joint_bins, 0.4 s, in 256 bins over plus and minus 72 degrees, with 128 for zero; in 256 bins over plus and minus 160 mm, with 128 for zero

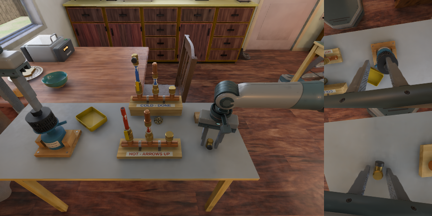R joints 88 43 -102 118 82 -79 89, 522 -199 22, 0 0 -100, 24 97 0, 45. L joints 109 69 -90 114 -76 103 -133, 497 410 258, 0 0 -100, 0 100 0, 45. Torso joints 618. Base. Head 0 43. Camera 138 1 588, 73 0 -69, 0 -100 0

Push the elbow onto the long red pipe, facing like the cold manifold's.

129 128 129 129 130 127 128 0 128 128 128 128 128 128 128 90 128 128 128 128 128 128
